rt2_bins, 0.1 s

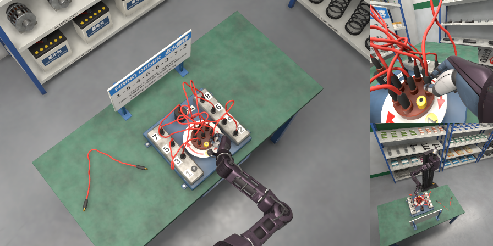R 364 -575 134, 70 -10 -70, -8 -99 7, 2, tips 12 29 104, 13 51 105, 6 38 53, -9 36 47, -18 35 42. Base. Camera 152 -17 1744, 20 -32 -93, -83 -56 1

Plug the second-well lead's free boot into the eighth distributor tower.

0 128 128 128 128 128 128 255 128 128 128 128 128 128 128 128 128 128 128 128 128 128 128 128 128 128
